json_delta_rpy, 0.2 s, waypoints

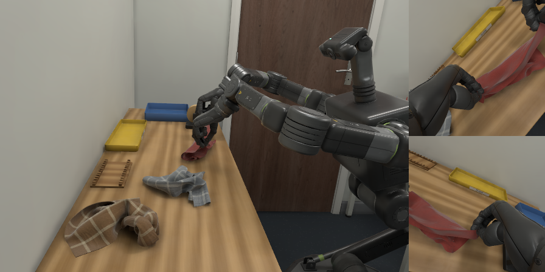R 588 -255 881, 11 23 -97, 99 -15 8, 0, tips 14 58 113, 21 48 121, 5 46 113, -10 40 66, -21 40 59. L 604 -61 855, -2 -8 -100, -94 35 -1, 0, tips 13 -45 122, 22 -52 126, 5 -50 125, -11 -43 56, -22 -42 51. Base. Camera 710 984 1231, -9 -94 -32, -100 8 6

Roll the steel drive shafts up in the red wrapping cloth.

{"right": {"position": {"x": -0.4, "y": 1.6, "z": -0.6}, "rotation": {"roll": -1.1, "pitch": 0.9, "yaw": -2.0}, "grip": 0.76, "thumb": {"thumb_x": -2.0, "thumb_y": -64.0, "thumb_z": 9.0}, "index": {"index_x": 1.0, "index_y": 49.0, "index_z": 4.0}, "middle": {"middle_x": 0.1, "middle_y": 19.6, "middle_z": 10.0}, "ring": {"ring_x": 0.0, "ring_y": -0.1, "ring_z": 0.0}, "little": {"little_x": 0.3, "little_y": 0.0, "little_z": 0.1}}, "left": {"position": {"x": 7.6, "y": 2.7, "z": 9.7}, "rotation": {"roll": -0.3, "pitch": 0.3, "yaw": -1.3}, "thumb": {"thumb_x": 6.4, "thumb_y": -27.5, "thumb_z": -15.1}, "index": {"index_x": -3.3, "index_y": 17.6, "index_z": -8.6}, "middle": {"middle_x": -0.7, "middle_y": 14.9, "middle_z": -9.0}, "ring": {"ring_x": -0.2, "ring_y": -0.2, "ring_z": -0.3}, "little": {"little_x": 0.6, "little_y": 0.8, "little_z": 0.3}}, "base": {"forward": 0.0, "left": 0.2, "turn_left": 0.0}}
